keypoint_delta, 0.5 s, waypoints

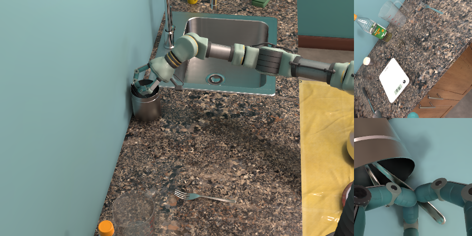R -175 1142 1276, -77 59 -25, -42 -76 -50, 2, tips 0 -4 131, 10 5 133, -11 3 134. L 461 944 635, -80 50 33, 49 23 84, 142, tips 0 82 147, 71 -41 147, -71 -41 147. Camera 2196, -2 71 70, 100 3 0

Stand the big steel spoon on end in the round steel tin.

R500501501511520513488477486t500482502i509506500m491509499 L500501500
